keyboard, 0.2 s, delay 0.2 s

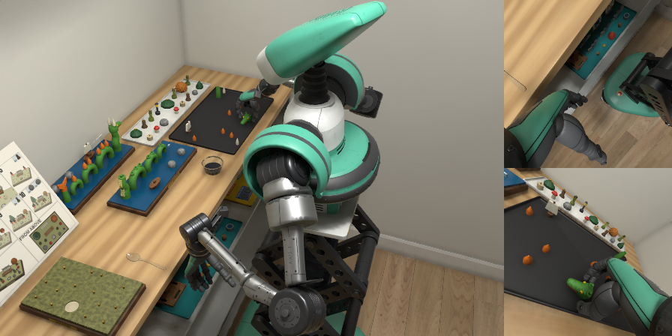R -9 1013 1611, -3 100 2, -86 -4 51, 41, tips 15 19 125, 23 75 126, 7 75 125, -10 40 66, -22 39 59. L -79 1062 846, 54 78 -31, 60 -61 -51, 96, tips 15 12 123, 21 -106 124, 4 -106 125, -13 -107 122, -28 -104 102. Base. Camera 1035, 1 62 79, 100 -1 0

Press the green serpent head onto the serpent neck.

R> x13 thumb 0 5 0 index 0 -5 0 middle 0 -4 0
